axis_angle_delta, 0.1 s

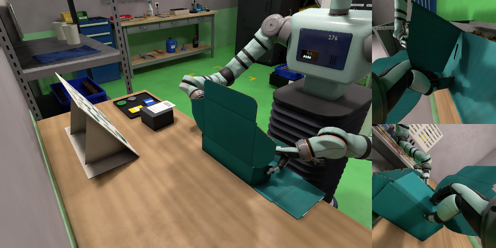R 508 -126 893, 5 47 -88, 9 87 48, 28, tips 12 19 104, 18 60 105, 4 59 105. L 521 120 842, 73 -7 -68, -5 99 -15, 0, tips 10 -33 103, 18 -41 104, 5 -46 106. Base. Camera 1024 427 1355, -48 -71 -52, -81 58 -4

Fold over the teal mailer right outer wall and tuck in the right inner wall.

right position: 0.0 0.0 -1.0; rotation: -0.95 0.31 0.11 1.3; gripper: 2.5; thumb: 0.0 0.0 0.0; index: 0.0 -0.8 -0.1; middle: 0.0 0.2 0.2
left position: 0.2 0.0 -0.7; rotation: 0.04 0.08 1.00 0.5; thumb: 1.0 -1.2 -0.5; index: -0.1 0.4 -0.2; middle: -0.1 0.9 -0.5
base: 0.0 0.0 0.0
